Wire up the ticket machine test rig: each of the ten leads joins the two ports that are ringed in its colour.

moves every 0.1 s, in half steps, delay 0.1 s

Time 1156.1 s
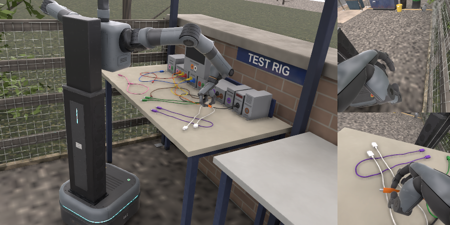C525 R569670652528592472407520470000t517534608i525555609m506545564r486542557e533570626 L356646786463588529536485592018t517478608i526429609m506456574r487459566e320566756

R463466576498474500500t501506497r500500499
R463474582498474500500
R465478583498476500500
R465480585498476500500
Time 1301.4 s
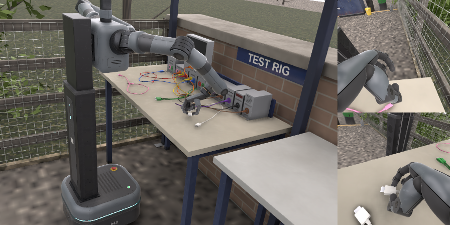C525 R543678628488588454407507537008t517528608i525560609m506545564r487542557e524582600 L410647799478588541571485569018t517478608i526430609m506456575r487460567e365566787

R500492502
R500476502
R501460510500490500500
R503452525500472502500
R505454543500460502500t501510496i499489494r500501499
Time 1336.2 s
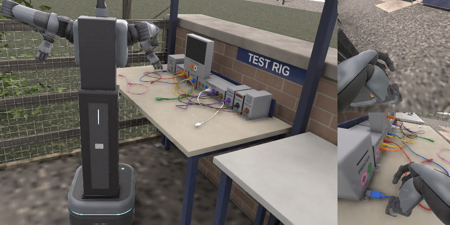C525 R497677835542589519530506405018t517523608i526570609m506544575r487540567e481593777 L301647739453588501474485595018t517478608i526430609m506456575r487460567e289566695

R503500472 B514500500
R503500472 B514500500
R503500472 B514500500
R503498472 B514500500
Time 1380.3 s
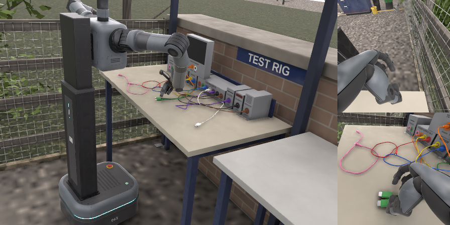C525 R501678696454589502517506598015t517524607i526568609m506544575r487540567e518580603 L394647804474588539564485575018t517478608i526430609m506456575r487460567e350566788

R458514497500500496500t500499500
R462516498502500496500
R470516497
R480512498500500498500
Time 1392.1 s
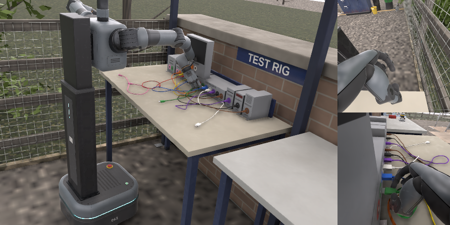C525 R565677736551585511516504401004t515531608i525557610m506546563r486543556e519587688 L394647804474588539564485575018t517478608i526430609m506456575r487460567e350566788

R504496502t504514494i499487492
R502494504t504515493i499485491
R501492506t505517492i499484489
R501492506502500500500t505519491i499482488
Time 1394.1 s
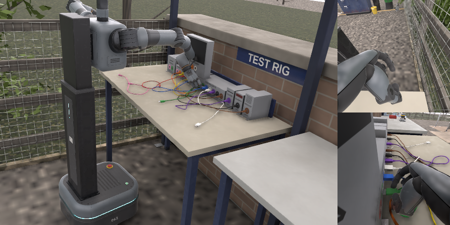C525 R566676737551585512516504401002t512533608i525557610m506546563r486544556e519587688 L394647804475588539564485575018t517478608i526430609m506456575r487460567e350566788

R502500500
R496500498
R496500496
R501498494t507517492i499482488
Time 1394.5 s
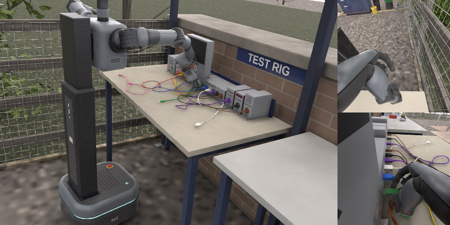C525 R566676737551585512516504401003t513532608i525557611m506546563r486543556e519586688 L394648804474588539564485575018t517478608i526430609m506456575r487460567e350566788

R502496496t506513494i499486491m500500499r500500499
R502498498t505511496i499488493
R504498500m500499500
R506496499r500500501
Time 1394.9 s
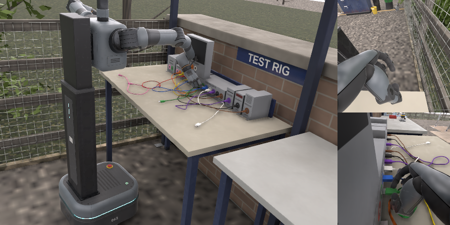C525 R566675736551585512516504401003t514532608i525557611m506545562r486543555e519586687 L394647804474588539564485575018t517478608i526430609m506456575r487460567e350566788

R504496502t505513494i499486491
R504500504t505515493i499485490m500500501
R503506506t506517492i499483489
R506508505t506519490i499481487
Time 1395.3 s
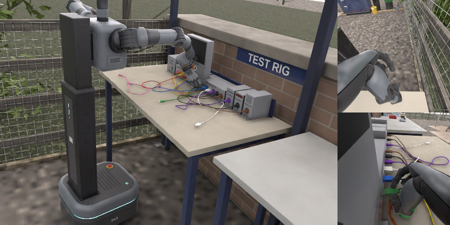C525 R566675737551585512516504401003t514532608i525557611m506545563r486543556e519587688 L394647804475588539564485575018t517478608i526430609m506456575r487460567e350566788

R508506503t506521489i498480485
R510502501i499479485
R510500501
R510498503
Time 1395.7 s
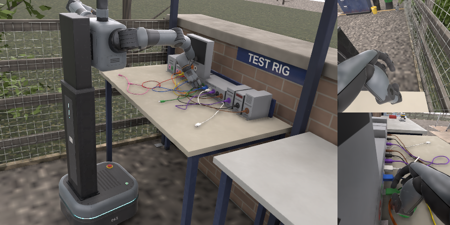C525 R566676737551585512516504401002t513532608i525557611m506545563r486544556e519587688 L394647804475588539564485575018t517478608i526430609m506456575r487460567e350566788

R510498503
hold
hold
hold
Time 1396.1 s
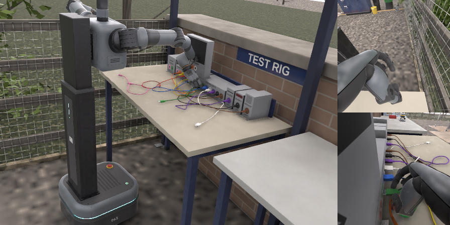C525 R566675737551585512516504401002t512532608i525557611m506545563r486544556e519587688 L394647804475588539564485575018t517478608i526430609m506456575r487460567e350566788

hold
hold
Rt508522489
hold
hold
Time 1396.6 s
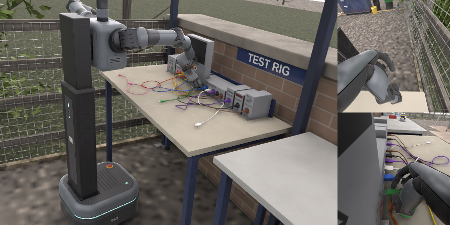C525 R566675737551585512516504401002t511532608i525556611m506545563r486544556e519587688 L394647804475588539564485575018t517478608i526430609m506456575r487460567e350566788

hold
hold
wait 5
R502500496
R499500494
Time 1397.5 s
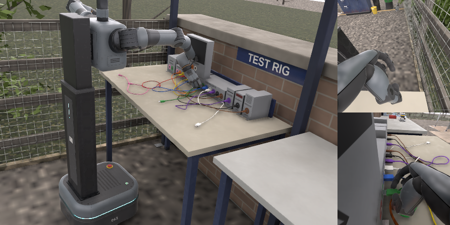C525 R566675737551585512516504401002t511533608i525556611m506545563r486544556e519587688 L394647804475588539564485575018t517478608i526430609m506456575r487460567e350566788

R499500492
R501498492t508518491i499482488m500500499
R502496496t508514493i499485490r500500499
R504498500t507511495i499488492
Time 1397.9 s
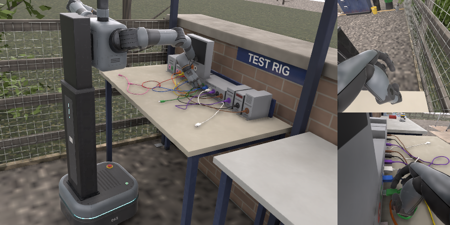C525 R566675736551585512516504401002t512533608i525557611m506545563r486544556e520586687 L394647804474588539564485575018t517478608i526430609m506456575r487460567e350566788

R506498501t506512495
R506496499t505513494i499487491
R506496501t505515493i499485490m500500501r500499501
R504498504t506517491i499483488
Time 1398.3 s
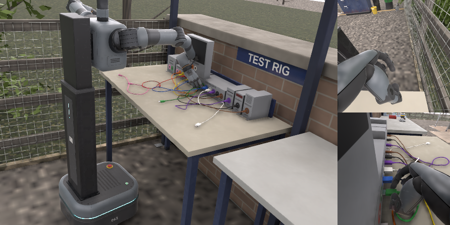C525 R567674736551585512516504401002t514532609i525557611m506545563r486543556e520586687 L394647804475588539564485575018t517478608i526430609m506456575r487460567e350566788

R505504507t506519490i499481487
R505510507t506521489i498480485
R508508503t507522488i499478484
R510506499
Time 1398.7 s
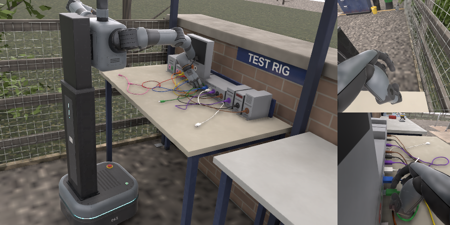C525 R566675736552585511516504401002t514532608i525557611m506545563r486543556e519586687 L394647804475588539564485575018t517478608i526430609m506456575r487460567e350566788

R510504501
R512502503
R512500503
hold
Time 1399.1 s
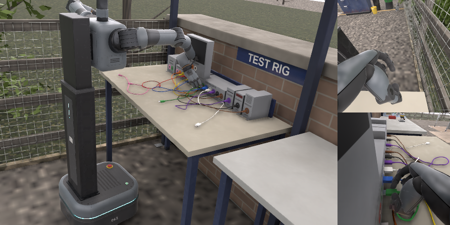C525 R566675736551585511515504401002t514532608i525557612m506545563r486543556e519587687 L394647804475588539564485575018t517478608i526430609m506456575r487460567e350566788

hold
hold
hold
hold
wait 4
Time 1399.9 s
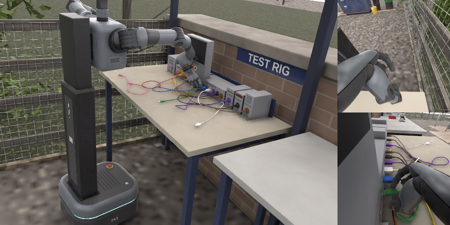C525 R567675736551585511515504401002t514533608i525557612m506545563r486543556e519586687 L394647804475588539564485575018t517478608i526430609m506456575r487460567e350566788

hold
hold
hold
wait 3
R504502500
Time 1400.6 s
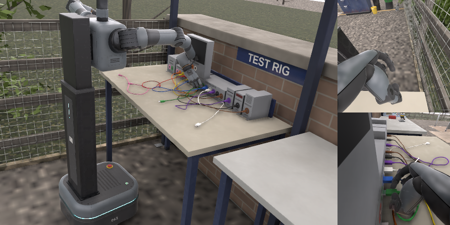C525 R567675736551585511515504401002t514533608i525557612m506545563r486543556e519586687 L394647804475588539564485575018t517478608i526430609m506456575r487460567e350566788

R498502496
R495504493
R489502493
R489500493t506519491i499481486m500500499
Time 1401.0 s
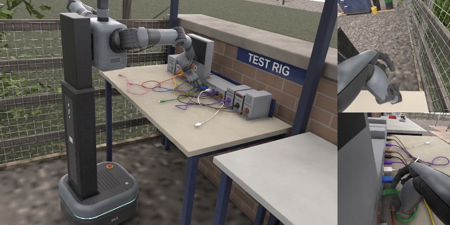C525 R565675735551585512516504401002t514533608i525557612m506545563r486543556e520585686 L394647804474588539564485575018t517478608i526430609m506456575r487460567e350566788

R492498495t505514494i499485490r500501499
R496500498t505512495i499487491
R498500500
hold
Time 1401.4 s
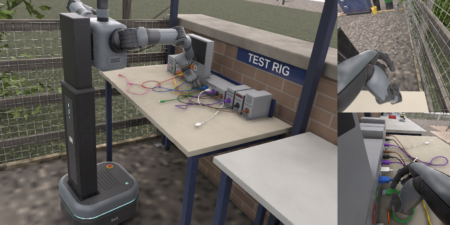C525 R564675734551585512516504401002t514532608i525557612m506545563r486543556e521585686 L394647804474588539564485575018t517478608i526430609m506456575r487460567e350566788

hold
R489494495500502504500
R477488489497502508500
R462480484497502512500
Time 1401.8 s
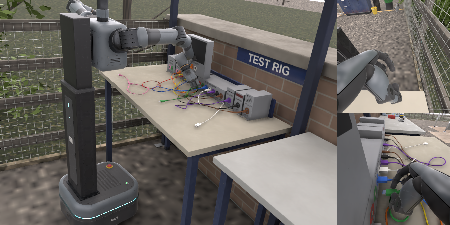C525 R562674733549587511515504401002t514532608i525557612m506545563r486544556e521583685 L394647804474588539564485575018t517478608i526430609m506456575r487460567e350566788

R450474478498502514500
R440474475500502514500t505513494i499486490m500500501r500499501
R435476473505504513500t505515493i499484489e511464471
R435482473507514509500t505517492i499482488
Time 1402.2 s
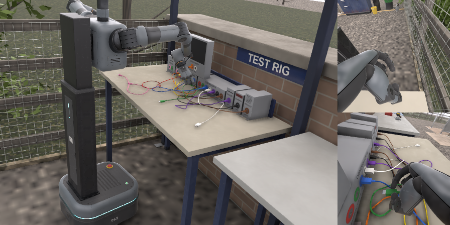C525 R549668728540591511513506401002t514532608i525557612m506545563r486543556e524575678 L394647804474588539564485575018t517478608i526430609m506456575r487460567e350566788

R434486475508524505500t506519490i499481486
R440488479506538503500t506521489i498479484
R447490484504550502500t506522487i498478482
R457494487502556502500
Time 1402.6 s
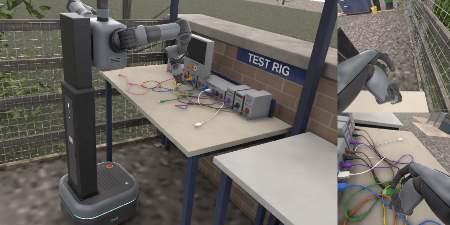C525 R537666723540591506491511401002t514533608i525557612m506545563r486543556e525574675 L394647804474588539564485575018t517478608i526430609m506456575r487460567e350566788

R463494490500558500500
R467496490500558500500t506520489i498479484
R469498493500558500500t506518491i499482486
R473498491500558500500t506519490i498480485
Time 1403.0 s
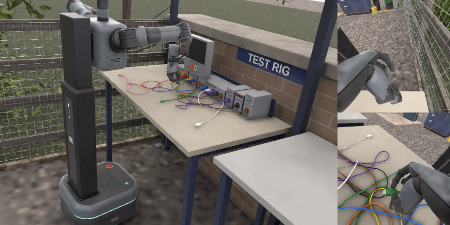C525 R528665720539591487445512418002t514533608i525557612m506545563r486543556e526579675 L394647804474588539564485575018t517478608i526430609m506456575r487460567e350566788

R475498493500558502500t506518491i499482487
R475500493500558502500t506519490i499480485
R477502493500558500500t506518491i499481486
R479502494500558500500t506519490i499480485e509504475
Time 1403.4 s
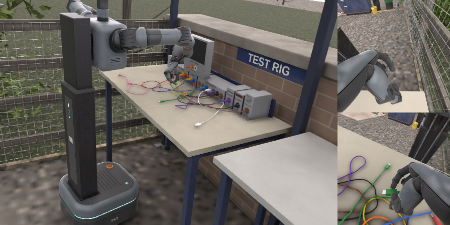C525 R522665718529591471414511450002t514533608i525557612m506545563r486543556e528583671 L394647804474588539564485575018t517478608i526430609m506456575r487460567e350566788

R479502494502558500500t506518491i499482487e512506465
R481502494502558500500t506520490i499480485e513508457
R483504492502558502500t506518491i499482486
R485504490502558502500t506519490i499480485
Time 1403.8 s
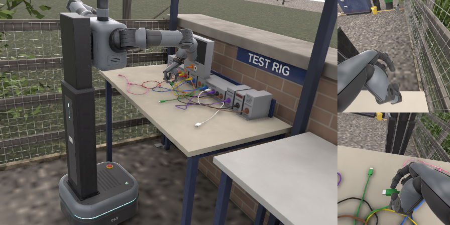C525 R517665716514592462401511492002t514533608i525557612m506545563r486543556e530584663 L394648804474588539564485575018t517478608i526430609m506456575r487460567e350566788

R485504490502558500500t506521488i498478483
R483504490500558500500t506522487
R485506490500558500500
R485506488502558500500
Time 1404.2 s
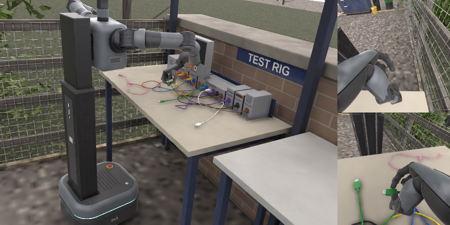C525 R513666714496592460407512536002t514533608i525557612m506545563r486543556e532585650 L394647804474588539564485575018t517478608i526430609m506456575r487460567e350566788

R485506486502558500500
R485508486502558500500
R485510486502558500500
R488512485504558500500
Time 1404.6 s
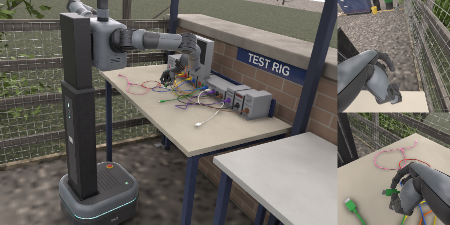C525 R509668712480592467432511573002t514533608i525557612m506545563r486543556e531584635 L394647804474588539564485575018t517478608i526430609m506456575r487460567e350566788

R488514485504558500500
R488518483504558500500
R488520483506556501500
R486526484508556503500
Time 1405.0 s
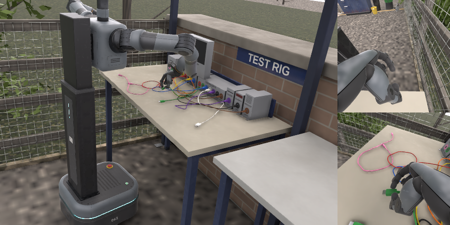C525 R506672709468593482470508595002t514533608i525557612m506545563r486543556e527582620 L394647804474588539564485575018t517478608i526430609m506456575r487460567e350566788

R486530484506556503500
R489536487504546502500t506520489i498479484
R491540489504534502500t506519490i498480485
R493536493504524502500t506518491i499481486
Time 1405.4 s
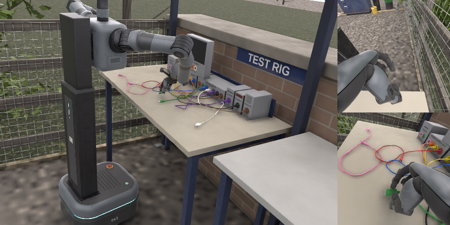C525 R503680706462593498505504600002t514533608i525557612m506545563r486543556e524584612 L394647804474588539564485575018t517478608i526430609m506456575r487460567e350566788

R494526495502514500500t504512495i499487492m500500499
R496514498500506500500t501504498i499495497m500500499
Rt500499500i500501500m500500501
Rm500500501
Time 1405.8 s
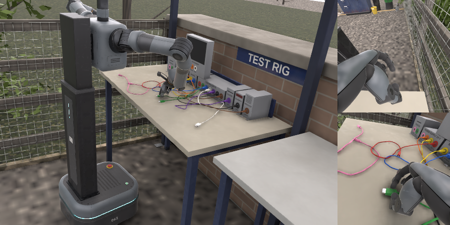C525 R502683706462592501512504599002t514532608i525557612m506545563r486543556e523586612 L394647804474588539564485575018t517478608i526430609m506456575r487460567e350566788

Rt500498500i500503500
Rt500497500
Rt500494500i500507499m500500501r500499502
Rt501490501i501511498m500499505r500499505
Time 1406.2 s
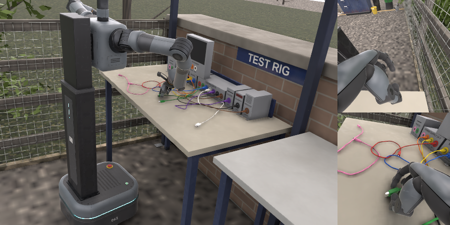C525 R502683706462592501511504599008t514529608i525561612m506545564r487542557e523586612 L394647804474588539564485575018t517478608i526430609m506456575r487460567e350566788

Rt502493501i501509498m500500506r500499505
Rt503498499i501504498m500500506r500499506
Rm500500506r500499505
Rr500499504
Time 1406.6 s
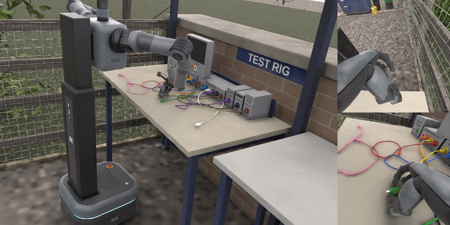C525 R502683706462592501511504599017t517523608i526569609m506544572r487541564e523586612 L394647804474588539564485575018t517478608i526430609m506456575r487460567e350566788

R500498500m500500503
R500496500
R500494500r500500501
R500494500
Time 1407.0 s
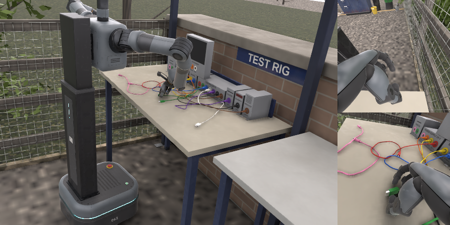C525 R502682706462592501511504599016t517524607i526569609m506544574r487540566e523585612 L394647804474588539564485575018t517478608i526430609m506456575r487460567e350566788

R500490500
R502482498
R505474494500496500500
R510474483500490504500
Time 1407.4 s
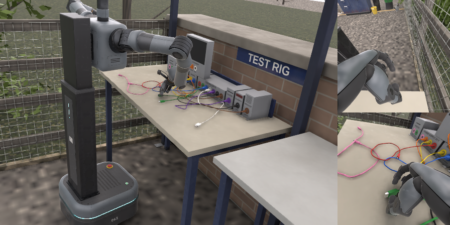C525 R503679705462593500510504599016t517524607i526569609m506544574r487540567e522583610 L394647804474588539564485575018t517478608i526430609m506456575r487460567e350566788

R517478472499482506500
R527488459497476508500
R532496451497472508500
R532504451497470508500
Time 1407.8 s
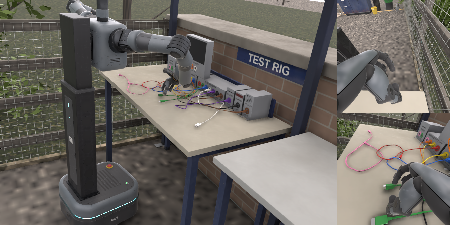C525 R507676698458591493496505600016t517524607i526569609m506544574r487540567e520582607 L394647804474588539564485575018t517478608i526430609m506456575r487460567e350566788

R529508457497472508500
R520510468497480506500
R512510481500488504500e507504513
hold
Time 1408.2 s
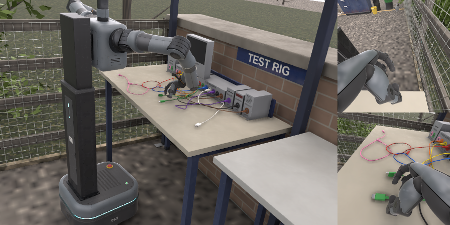C525 R513678689456588484477506597016t517524607i526569609m506544574r487540567e521583608 L394647804474588539564485575018t517478608i526430609m506456575r487460567e350566788

hold
R500500498498500500500
hold
hold
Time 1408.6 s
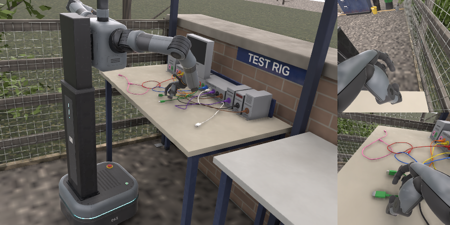C525 R513678689456588483476506597016t517524607i526569609m506544574r487540567e521583608 L394647804474588539564485575018t517478608i526430609m506456575r487460567e350566788

R498500500
R494500499
R492502497
R492504495
R492506495
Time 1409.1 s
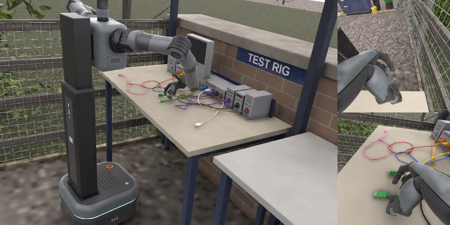C525 R512678688456588483476506597016t517524607i526569609m506544574r487540567e521583607 L394647804474588539564485575018t517478608i526430609m506456575r487460567e350566788

R490506495
R490506495
R492506495
R492506497500498500500
